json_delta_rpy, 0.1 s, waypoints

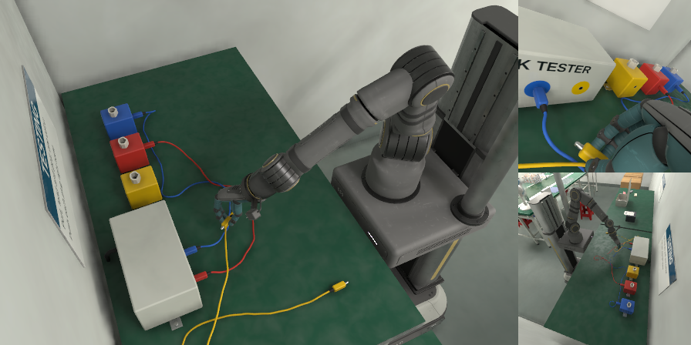R 498 -29 69, 20 14 -97, 56 -83 0, 8, tips 12 29 104, 18 49 105, 3 50 105. Base. Camera 653 538 940, -25 -59 -77, -92 40 -1

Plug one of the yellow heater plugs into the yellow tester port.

{"arm": {"position": {"x": 27.9, "y": -31.7, "z": -5.1}, "rotation": {"roll": 0.0, "pitch": -0.5, "yaw": -19.0}, "grip": 0.00, "thumb": {"thumb_x": 1.6, "thumb_y": 15.3, "thumb_z": -5.2}, "index": {"index_x": -1.4, "index_y": -10.1, "index_z": -3.7}, "middle": {"middle_x": 0.3, "middle_y": -4.3, "middle_z": -2.1}}, "base": {"forward": 0.0, "left": 0.3, "turn_left": 0.0}}
